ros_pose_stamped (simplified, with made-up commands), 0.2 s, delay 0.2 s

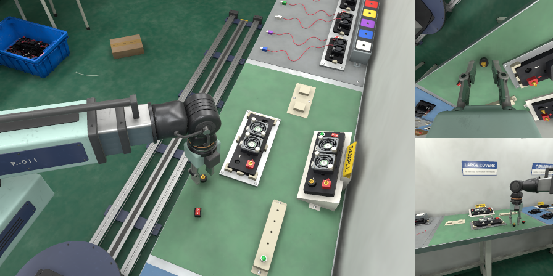R 351 -425 39, 0 0 -100, 87 -50 0, 33. Base. Camera -75 -612 796, 56 23 -79, 37 -93 0
pose: {position: {x: 0.3513, y: -0.4248, z: 0.0387}, orientation: {x: -0.866, y: -0.501, z: -0.001, w: 0.001}}
gripper: {position: 0.0330}
base: {forward: 0.0000, left: 0.0000, turn_left: 0.000}

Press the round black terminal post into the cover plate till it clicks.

pose: {position: {x: 0.3512, y: -0.4247, z: 0.0253}, orientation: {x: -0.866, y: -0.501, z: -0.001, w: 0.001}}
base: {forward: -0.0001, left: 0.0000, turn_left: 0.000}
